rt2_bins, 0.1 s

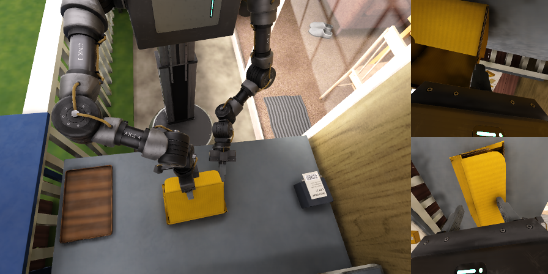R 591 -116 196, 28 5 -96, -96 6 -28, 75. L 581 35 104, 91 -26 -33, 27 96 0, 0. Base. Camera 742 -162 1023, -36 18 -91, 28 96 8

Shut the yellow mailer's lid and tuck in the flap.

0 128 128 128 128 128 128 83 130 128 121 128 131 126 255 128 128 128
